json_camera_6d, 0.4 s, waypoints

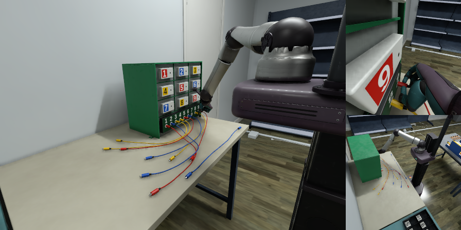R 202 -19 1220, -34 71 61, 67 -28 69, 2, tips 15 35 106, 18 58 109, 7 45 63, -10 43 56, -22 42 51. Base. Camera 418, -3 -95 -31
{"arm": {"position": [0.202, -0.019, 1.220], "rotation": [-0.660, -0.644, 0.386, 0.671, -0.276, 0.688], "gripper": 0.002, "thumb": [0.015, 0.035, 0.106], "index": [0.018, 0.058, 0.109], "middle": [0.007, 0.045, 0.063], "ring": [-0.010, 0.043, 0.056], "little": [-0.022, 0.042, 0.051]}, "base": [0.000, 0.000, 0.000]}

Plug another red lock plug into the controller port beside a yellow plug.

{"arm": {"position": [0.202, -0.018, 1.220], "rotation": [-0.661, -0.644, 0.386, 0.671, -0.276, 0.688], "gripper": 0.016, "thumb": [0.018, 0.024, 0.107], "index": [0.017, 0.066, 0.108], "middle": [0.007, 0.044, 0.072], "ring": [-0.010, 0.042, 0.060], "little": [-0.022, 0.039, 0.056]}, "base": [0.000, 0.000, -0.001]}
